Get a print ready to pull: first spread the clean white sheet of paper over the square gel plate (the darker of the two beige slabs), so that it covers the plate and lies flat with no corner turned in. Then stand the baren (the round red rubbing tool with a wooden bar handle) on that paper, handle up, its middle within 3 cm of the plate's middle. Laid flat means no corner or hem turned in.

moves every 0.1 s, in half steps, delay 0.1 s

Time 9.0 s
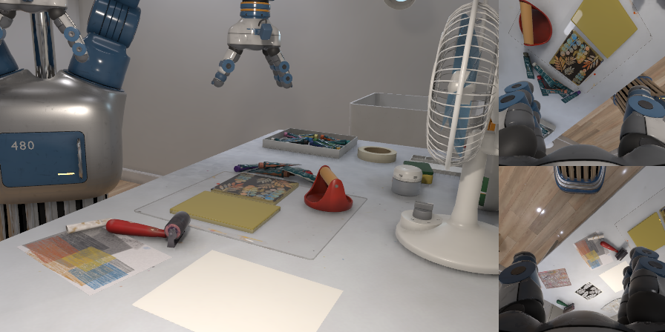C516 R414505433500600500595500532115t500428616i515570617m485570617e350422467 L503516477500600500405500468115t500572616i515429617m485429617e453419519

hold
R500504500 L500504500
R500514500e500514500 L500514500e500514500
R498528501e498530501 L500528500e499530503
R498540501e498540501 L501540502e498540501
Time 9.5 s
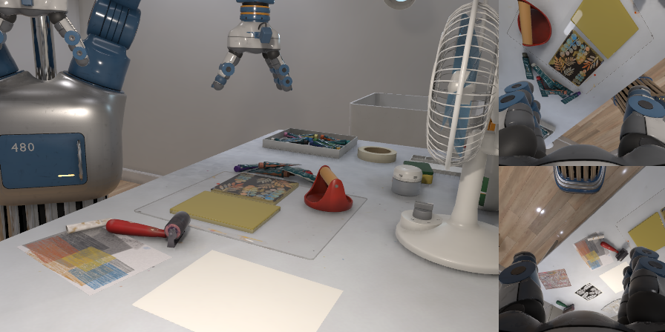C516 R414508433500600500595500532115t500428616i515570617m485570617e350426467 L503520477500600500405500468115t500572616i515429617m485429617e454423519

R500548500e502542499 L501548502e501542497
R501548502e501542497 L498548501e501542497
R501542502e500540500 L500542500e500540500
R500540500e500540500 L500540500e500540500
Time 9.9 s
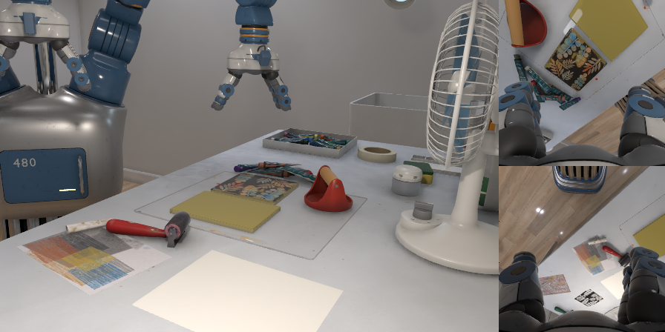C516 R414519433500600500595500532115t500428616i515570617m485570617e351435466 L503531477500600500405500468115t500572616i515429617m485429617e454432518

R500538500e500540500 L498540501e500540500
R500538500e500540500 L498538501e498540501
R500540500e500540500 L500538500e500540500
R498538501e500540500 L500538500e500540500
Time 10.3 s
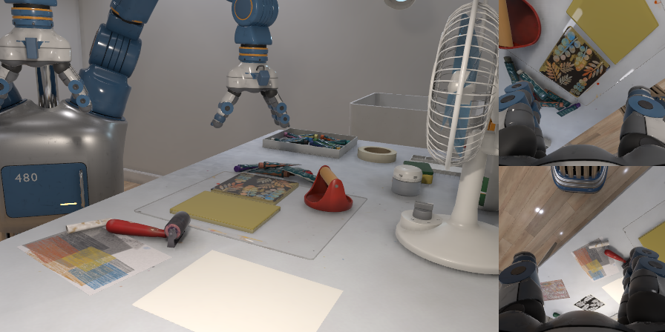C516 R414528433500600500595500532115t500428616i515570617m485570617e351444466 L503540477500600500405500468115t500572616i515429617m485429617e454441518

R498538501e498540501 L501538502e500540500
R500538500e500540500 L501538502e501540502
R500532500e499538503 L500532500e499538503
R501520502e497530503 L500520500e496530506
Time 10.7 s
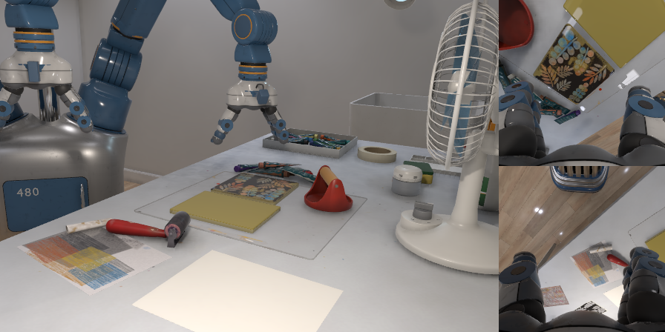C516 R414536433500600500595500532115t500428616i515570617m485570617e350453467 L503548477500600500405500468115t500572616i515429617m485429617e454450518

hold
hold
R500500500
hold
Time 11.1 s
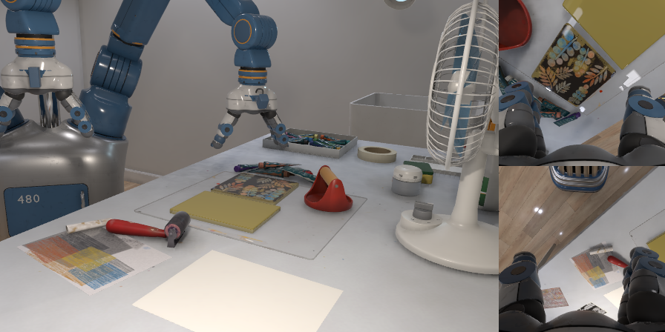C516 R414537433500600500595500532115t500428616i515570617m485570617e350455467 L503549477500600500405500468115t500572616i515429617m485429617e453452519

hold
hold
Lt500504498i500495498m500495498
Lt500511492i500488493m500488493
Lt500516488i500483488m500483488
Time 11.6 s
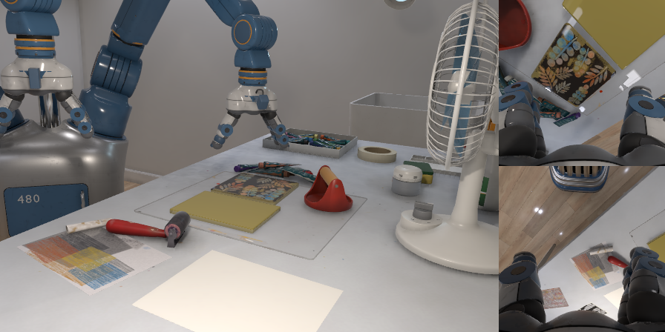C516 R414537433500600500595500532115t500428616i515570617m485570617e350455467 L503549477500600500405500468115t500575614i515424615m485424615e453452519

Lt500516487
Lt500511490i500490491m500490491
Li500493493m500493493
hold
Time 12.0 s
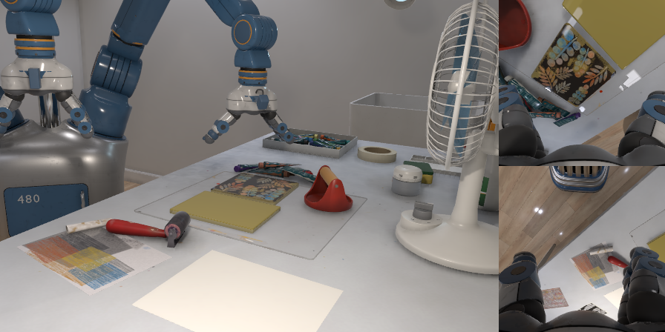C516 R414537433500600500595500532115t500428616i515570617m485570617e350455467 L503549477500600500405500468115t500590601i515413607m485413607e453452519

hold
R481500494 L495500474495498498500
R461500486 L488502445492498495500
R447500483 L482502421489496493500
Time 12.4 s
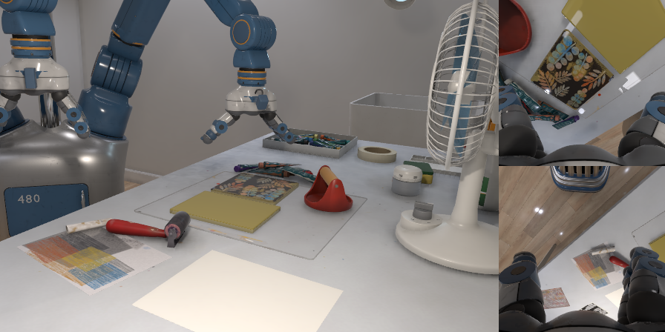C516 R410537432500600500595500532115t500428616i515570617m485570617e347454467 L502549472502600497406501467115t500591601i515412606m485412606e453452517

R442498481 L481502407487494492500
R442500481 L482502402484494491500
R444500482 L481502401484496491500
R454500485 L481502401485496493500
